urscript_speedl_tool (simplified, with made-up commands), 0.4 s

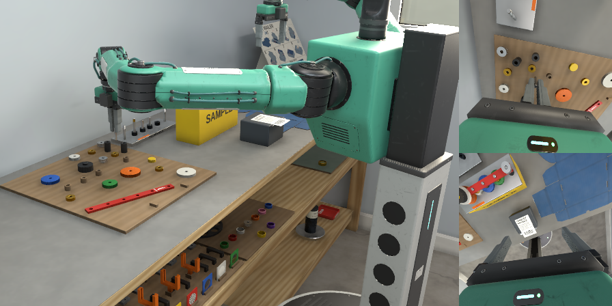R 149 311 1777, 0 100 0, 69 0 72, 110. L -328 531 1482, 0 100 0, 87 0 -49, 7. Base. Camera 1496, 1 38 93, 100 -3 0

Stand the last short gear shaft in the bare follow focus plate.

right: speedl(in_tool([0.000, 0.000, 0.000, 0.00, 0.00, 0.00]), a=5)
right: rq_move(0)
left: speedl(in_tool([0.265, -0.063, -0.010, 0.00, 0.00, 0.00]), a=5)
left: rq_move(255)
set_base([0.000, 0.000, 0.000])
